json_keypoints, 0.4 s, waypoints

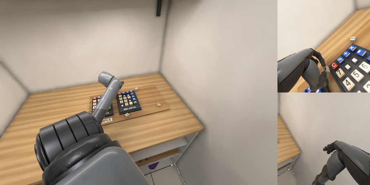R 449 -54 408, 0 0 -100, 100 -1 0, 96, tips 17 -13 122, 29 106 123, 6 107 125, -18 107 121. L 357 647 67, 0 0 -100, -53 -85 0, 6, tips 17 -29 108, 25 -60 110, 6 -44 67, -13 -42 60. Base. Head 50 42. Camera 104 64 607, 48 57 -67, 76 -65 0
{"right": {"points": [449.0, -54.2, 528.3, 391.1, -53.1, 408.2, 507.1, -54.4, 408.4], "thumb": [16.9, -12.7, 121.9], "index": [29.1, 106.0, 123.5], "middle": [5.6, 107.0, 124.6], "ring": [-18.0, 106.8, 121.1]}, "left": {"points": [357.1, 647.8, 187.2, 350.2, 636.2, 67.3, 364.0, 658.4, 67.2], "thumb": [16.8, -29.2, 108.3], "index": [25.1, -59.8, 109.8], "middle": [5.6, -44.0, 67.4], "ring": [-13.4, -41.6, 59.6]}, "base": [0.0, 0.0, 0.000], "head": [0.868, 0.729]}

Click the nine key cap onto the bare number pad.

{"right": {"points": [449.6, -54.9, 528.7, 391.7, -53.4, 408.6, 507.6, -55.8, 408.7]}, "left": {"points": [424.7, 588.2, 182.7, 421.2, 577.8, 62.8, 426.6, 597.0, 62.6], "thumb": [18.9, -43.6, 101.7], "index": [24.1, -46.3, 102.2], "middle": [5.6, -44.5, 64.5], "ring": [-13.4, -42.6, 57.2]}}
